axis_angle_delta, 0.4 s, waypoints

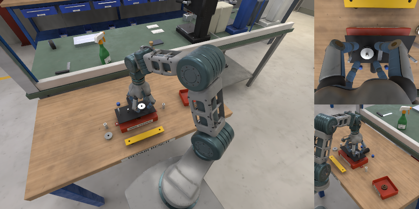R 480 -39 105, 0 0 -100, 77 64 0, 66, tips 0 -42 157, 42 0 158, 0 42 158, -42 0 157. Base. Camera 8 126 685, 56 -31 -76, -48 -88 0

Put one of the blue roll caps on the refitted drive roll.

position: 2.1 -0.8 4.5; rotation: 0.89 -0.45 0.04 0.2; gripper: 6.3; thumb: 0.0 0.3 0.0; index: -0.3 0.0 0.0; middle: 0.0 -0.4 0.0; ring: 0.3 0.0 0.0
base: 0.1 0.0 0.0
